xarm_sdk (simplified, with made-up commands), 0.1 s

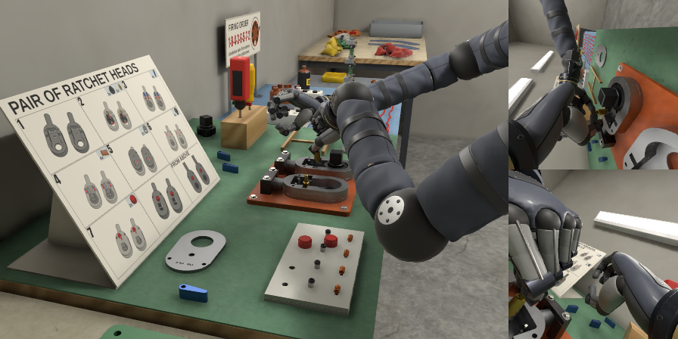R 626 -204 106, 59 64 -50, 34 37 87, 4, tips 17 33 106, 18 61 108, 7 44 74, -10 40 66, -21 39 59. L 525 -192 66, 63 -20 -75, 16 98 -13, 0, tips 18 -36 106, 19 -54 107, 7 -44 64, -10 -42 57, -22 -41 53. Base. Camera 303 824 422, 31 -88 -37, -94 -33 0
right.set_servo_cartesian([626.0, -203.6, 106.5, 119.9, -0.1, 137.5])
right.set_gripper_position(36)
right.move_thumb(17.3, 33.1, 106.0)
right.move_index(18.0, 60.8, 107.6)
right.move_middle(6.7, 43.5, 74.0)
right.move_ring(-10.3, 39.9, 66.1)
right.move_little(-21.1, 39.4, 59.2)
left.set_servo_cartesian([524.9, -191.6, 66.4, -170.5, 40.5, 177.1])
left.set_gripper_position(0)
left.move_thumb(17.9, -36.2, 105.9)
left.move_index(19.2, -54.3, 107.5)
left.move_middle(6.6, -44.1, 64.5)
left.move_ring(-9.9, -41.9, 57.5)
left.move_little(-21.7, -41.4, 52.5)
base.move(0.0, 0.0, 0.0)

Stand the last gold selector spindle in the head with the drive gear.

right.set_servo_cartesian([625.9, -203.3, 106.6, 119.9, -0.1, 137.5])
right.move_thumb(17.3, 33.0, 106.0)
right.move_index(17.9, 60.7, 107.5)
right.move_middle(6.6, 43.7, 74.1)
right.move_ring(-10.4, 40.0, 66.3)
right.move_little(-20.7, 39.3, 59.2)
left.set_servo_cartesian([524.7, -190.9, 57.2, -170.3, 40.5, 177.3])
left.move_thumb(17.6, -38.5, 104.8)
left.move_index(19.6, -51.3, 105.8)
left.move_middle(6.6, -44.1, 64.4)
left.move_ring(-9.9, -42.1, 57.2)
left.move_little(-21.4, -41.4, 52.6)
